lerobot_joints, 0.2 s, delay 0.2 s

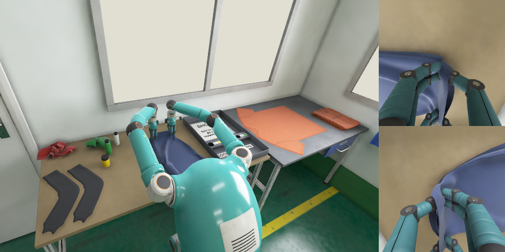R joints 128 38 -76 56 97 -97 -132, 643 -67 854, -2 0 -100, -100 2 2, 0, tips 0 -6 142, 12 7 144, -12 7 145. L joints 142 38 -109 56 -57 83 40, 646 72 854, -1 0 -100, 100 -1 -1, 0, tips 0 8 143, 12 -8 144, -12 -8 144. Torso joints 300. Base. Camera -443 450 1727, 71 -44 -55, -48 -88 8
{"right_j1.pos": 127.7, "right_j2.pos": 38.2, "right_j3.pos": -75.9, "right_j4.pos": 56.1, "right_j5.pos": 96.6, "right_j6.pos": -97.1, "right_j7.pos": -132.5, "right_grip.pos": 0, "right_thumb_x.pos": 0.0, "right_thumb_y.pos": -5.5, "right_thumb_z.pos": 142.3, "right_index_x.pos": 11.5, "right_index_y.pos": 6.6, "right_index_z.pos": 144.1, "right_middle_x.pos": -11.5, "right_middle_y.pos": 7.4, "right_middle_z.pos": 144.7, "left_j1.pos": 141.7, "left_j2.pos": 38.0, "left_j3.pos": -108.5, "left_j4.pos": 55.8, "left_j5.pos": -57.2, "left_j6.pos": 82.7, "left_j7.pos": 40.1, "left_grip.pos": 0, "left_thumb_x.pos": 0.0, "left_thumb_y.pos": 7.7, "left_thumb_z.pos": 142.6, "left_index_x.pos": 11.5, "left_index_y.pos": -8.1, "left_index_z.pos": 144.1, "left_middle_x.pos": -11.5, "left_middle_y.pos": -8.1, "left_middle_z.pos": 144.1, "t1.pos": 299.8, "forward.pos": 0.0, "left.pos": 0.0, "turn_left.pos": 0.0}

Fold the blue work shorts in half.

{"right_j1.pos": 129.6, "right_j2.pos": 46.6, "right_j3.pos": -75.5, "right_j4.pos": 75.1, "right_j5.pos": 93.6, "right_j6.pos": -92.7, "right_j7.pos": -121.6, "right_grip.pos": 0, "right_thumb_x.pos": 0.0, "right_thumb_y.pos": 11.1, "right_thumb_z.pos": 132.7, "right_index_x.pos": 11.5, "right_index_y.pos": -6.3, "right_index_z.pos": 138.1, "right_middle_x.pos": -11.5, "right_middle_y.pos": -6.0, "right_middle_z.pos": 138.6, "left_j1.pos": 148.7, "left_j2.pos": 45.7, "left_j3.pos": -110.2, "left_j4.pos": 74.4, "left_j5.pos": -63.4, "left_j6.pos": 74.0, "left_j7.pos": 51.0, "left_grip.pos": 0, "left_thumb_x.pos": 0.0, "left_thumb_y.pos": -9.0, "left_thumb_z.pos": 133.6, "left_index_x.pos": 11.5, "left_index_y.pos": 4.9, "left_index_z.pos": 138.1, "left_middle_x.pos": -11.5, "left_middle_y.pos": 4.3, "left_middle_z.pos": 138.4, "t1.pos": 301.7, "forward.pos": 0.1, "left.pos": -0.1, "turn_left.pos": 0.0}
